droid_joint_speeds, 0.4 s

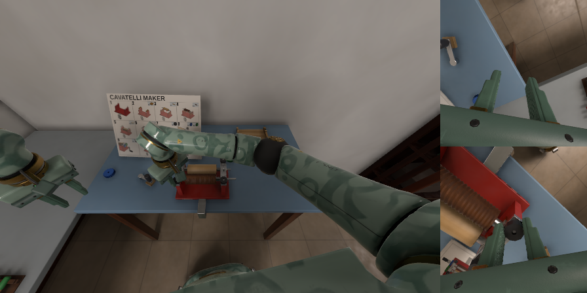R joints 71 -5 -77 78 -162 122 173, 429 87 123, 0 -2 -100, -68 74 -1, 26. L joints 122 74 -124 122 -117 92 -123, 386 351 197, 0 -1 -100, -62 79 -1, 36. Torso joints 337. Base. Camera 143 -15 591, 66 -13 -74, -19 -98 0

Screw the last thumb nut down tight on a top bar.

[0.21, 0.05, -0.27, 0.02, 0.45, -0.28, -0.98, 0.63, 0.00, 0.00, 0.00, 0.00, 0.00, 0.00, 0.00, 0.67, 0.001, 0.000, 0.000, 0.000]
